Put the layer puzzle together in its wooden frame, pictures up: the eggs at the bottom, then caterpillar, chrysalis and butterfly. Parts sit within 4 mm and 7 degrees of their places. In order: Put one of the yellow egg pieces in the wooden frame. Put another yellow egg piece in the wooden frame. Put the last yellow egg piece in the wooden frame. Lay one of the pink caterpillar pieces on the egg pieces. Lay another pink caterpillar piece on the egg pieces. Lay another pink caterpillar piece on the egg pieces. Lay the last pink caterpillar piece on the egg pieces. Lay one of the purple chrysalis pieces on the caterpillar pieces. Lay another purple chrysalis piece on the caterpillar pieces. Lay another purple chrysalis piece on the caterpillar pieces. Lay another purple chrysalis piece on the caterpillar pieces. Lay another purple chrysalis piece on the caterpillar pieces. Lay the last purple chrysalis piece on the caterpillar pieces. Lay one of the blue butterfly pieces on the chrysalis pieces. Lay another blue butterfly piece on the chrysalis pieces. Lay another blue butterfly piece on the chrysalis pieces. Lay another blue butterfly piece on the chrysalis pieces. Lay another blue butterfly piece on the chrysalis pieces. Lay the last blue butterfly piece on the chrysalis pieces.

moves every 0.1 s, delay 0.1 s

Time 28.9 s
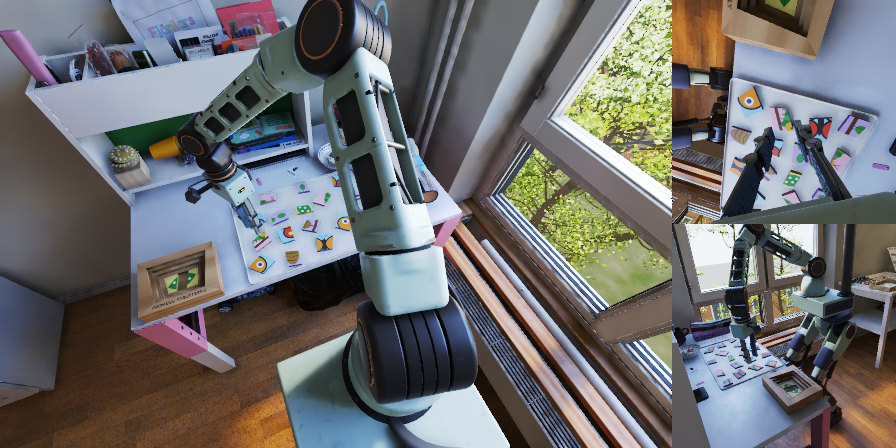C555 R446662364512599493426514566035e506541345 E478555

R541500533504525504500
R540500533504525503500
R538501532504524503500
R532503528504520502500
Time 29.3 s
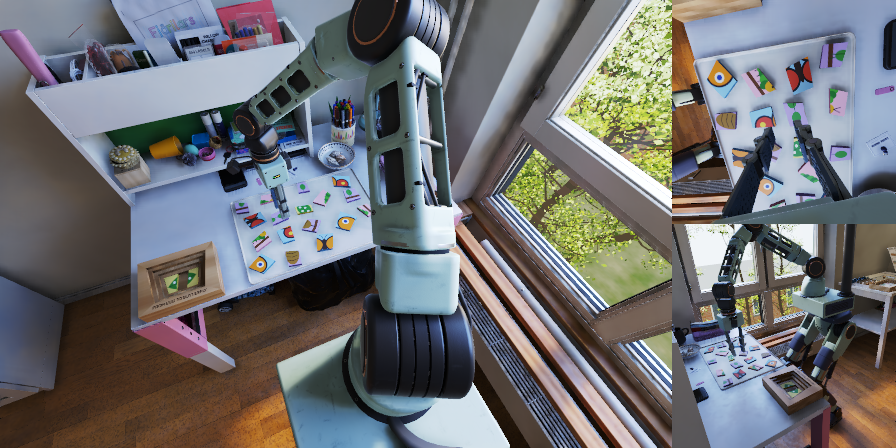C555 R465662380503600496456505590035e521538345 E478555

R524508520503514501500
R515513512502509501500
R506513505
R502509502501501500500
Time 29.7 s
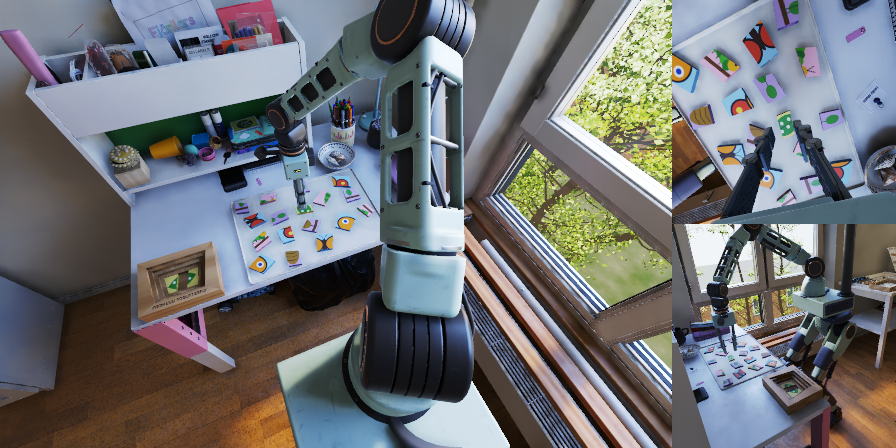C555 R475665389500600499478501598035e526538345 E478555

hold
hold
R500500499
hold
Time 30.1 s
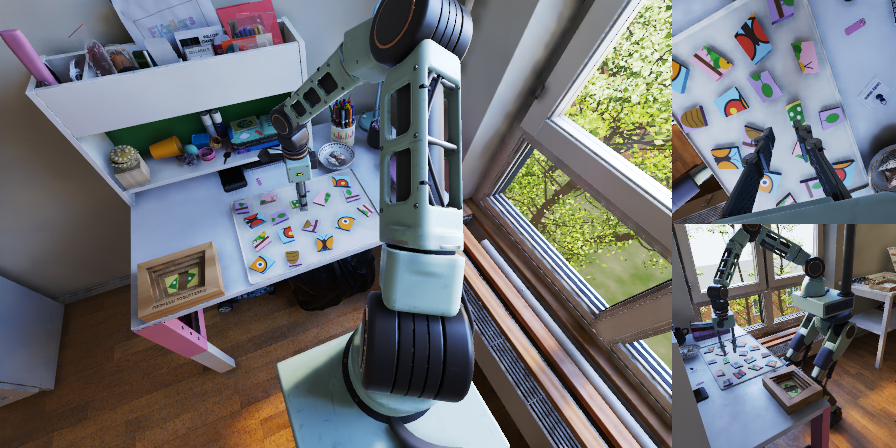C555 R476668389500600500479500598035e526539345 E478555

hold
hold
hold
R495500506500499500500
R491500512
